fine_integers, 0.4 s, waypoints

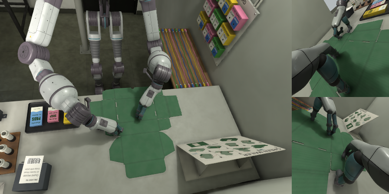R 791 -47 5, 3 9 -100, 36 93 10, 33, tips 24 21 136, 24 94 136, 8 54 93. L 670 167 20, 4 -1 -100, -81 59 -4, 119, tips 21 14 151, 30 -129 154, 6 -131 155. Base. Camera 1132 -72 1005, -46 23 -86, 19 97 16
79092,-4669,533,5719,30689,1520,3265,2395,2089,13613,2413,9352,13615,842,5436,9294,67028,16688,2007,-14094,27761,-402,11900,2112,1433,15080,2987,-12944,15363,607,-13081,15488,0,0,0

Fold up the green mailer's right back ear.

79253,-4350,228,5767,30697,1617,2926,2578,2468,13430,2410,9367,13620,916,5439,9219,66979,16697,512,-14207,27947,-152,10868,2521,894,15206,2988,-12884,15350,593,-12862,15531,8,5,1
